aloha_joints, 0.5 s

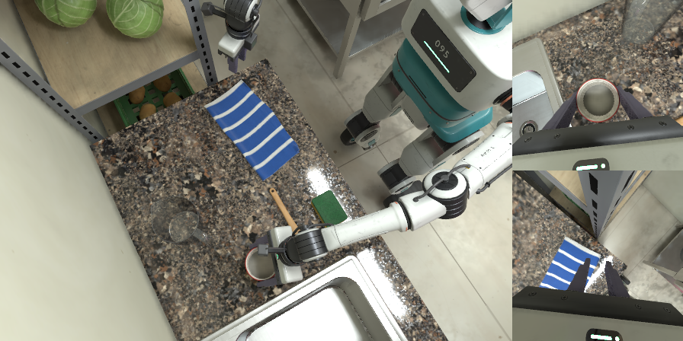R joints 118 42 -115 80 -76 88 -87, 549 -309 132, 7 -10 -99, -86 -51 -1, 36. L joints 95 12 -122 28 -58 53 -6, 766 209 37, 44 -13 -89, -29 -96 0, 89. Torso joints 372. Camera 781 293 1147, -12 -27 -95, -88 48 -3
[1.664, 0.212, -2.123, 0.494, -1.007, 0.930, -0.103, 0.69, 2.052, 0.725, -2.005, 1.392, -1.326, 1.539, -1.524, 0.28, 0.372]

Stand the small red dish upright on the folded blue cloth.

[1.719, 0.218, -2.114, 0.504, -1.009, 0.981, -0.095, 0.59, 2.052, 0.726, -2.005, 1.393, -1.326, 1.539, -1.523, 0.28, 0.372]
